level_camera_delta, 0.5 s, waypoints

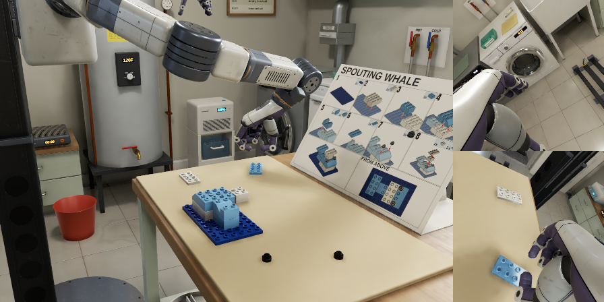R 74 333 1001, -3 100 0, -100 -3 8, 12, tips 17 27 106, 18 64 107, 6 43 73, -10 40 65, -21 39 59. L -117 -9 1643, 0 100 0, -89 0 -45, 96, tips 15 12 123, 21 -106 124, 4 -106 125, -13 -107 122, -28 -104 102. Base. Camera 390, 0 31 95, 100 0 0

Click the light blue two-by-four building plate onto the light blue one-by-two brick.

R500512502500500500502t500499501i499503501m500500501r500500501l500500501 L500500499 B500500500
